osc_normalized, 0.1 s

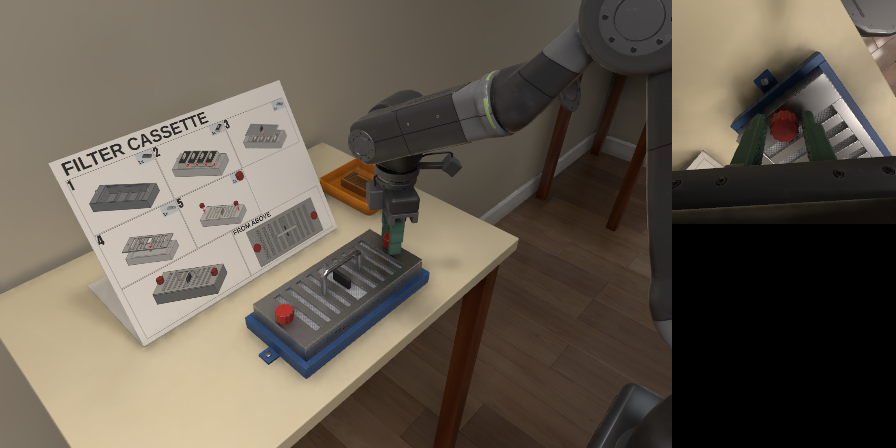R 569 -34 920, 0 0 -100, -79 61 0, 35. Base. Camera 155 560 1496, 54 -59 -60, -74 -67 0

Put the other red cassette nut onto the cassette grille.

[-0.005, 0.000, 0.005, 0.000, 0.001, 0.319, 0.27, 0.000, 0.000, 0.000]
